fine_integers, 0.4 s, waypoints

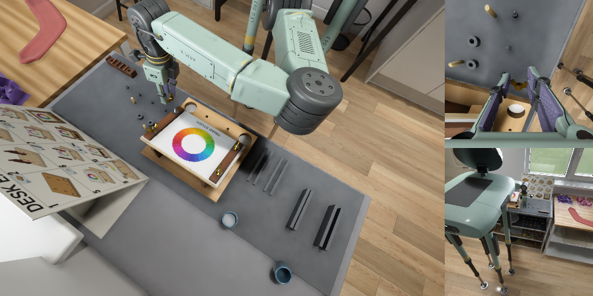R 561 -187 831, 7 -3 -100, -96 -28 -6, 30. Base. Camera 807 169 1375, -34 -18 -92, -57 82 5
56147,-18724,83105,-24975,18682,-1100,3038,0,0,0

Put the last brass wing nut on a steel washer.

61563,-19603,84301,-26900,14011,-5704,2965,-4,-2,0
